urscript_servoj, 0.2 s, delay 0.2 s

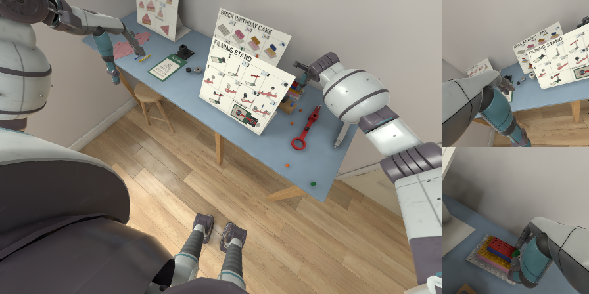R joints 76 32 -64 73 28 -61 63, 922 -202 62, 7 7 -100, 96 -29 5, 11, tips 24 36 134, 26 81 135, 9 54 92. L joints 16 57 30 136 62 -96 24, 493 449 347, 0 0 -100, -100 0 0, 119, tips 21 14 152, 30 -130 154, 6 -130 154. Torso joints 495. Base. Camera 162 19 679, 39 13 -91, 31 -95 0
servoj([1.3348, 0.5506, -1.1215, 1.2754, 0.4950, -1.0648, 1.1059]) # right
rq_move(231) # right
set_thumb([0.024, 0.036, 0.134]) # right
set_index([0.026, 0.081, 0.135]) # right
set_middle([0.009, 0.054, 0.092]) # right
servoj([0.2853, 0.9909, 0.5231, 2.3672, 1.0739, -1.6811, 0.4219]) # left
rq_move(0) # left
set_thumb([0.021, 0.014, 0.152]) # left
set_index([0.030, -0.130, 0.154]) # left
set_middle([0.006, -0.130, 0.154]) # left
set_torso([0.495])
set_base([0.000, 0.000, 0.0000])

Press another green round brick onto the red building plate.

servoj([1.3395, 0.5787, -1.1128, 1.3276, 0.5186, -1.0949, 1.0856]) # right
rq_move(230) # right
set_thumb([0.024, 0.035, 0.133]) # right
servoj([0.2848, 0.9907, 0.5238, 2.3686, 1.0738, -1.6818, 0.4225]) # left
set_base([0.000, 0.000, -0.0001])
